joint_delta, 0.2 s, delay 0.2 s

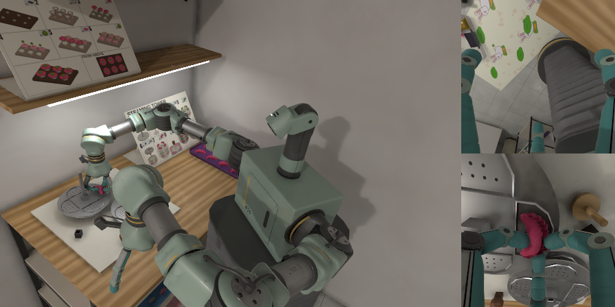R joints 98 63 -111 74 -108 93 -24, 506 -507 882, -2 3 -100, -99 -10 2, 19, tips 0 -20 132, 14 8 133, -14 8 133. L joints 113 20 -88 98 -108 119 -51, 450 50 1105, 0 0 -100, 0 -100 0, 142, tips 0 82 147, 71 -41 147, -71 -41 147. Torso joints 340. Base. Camera 522 495 1721, -43 -72 -55, -89 43 13

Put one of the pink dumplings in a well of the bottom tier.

R492498503499502490504499t500500499i499500500m500499499 L500500500500500500499500 B500500500
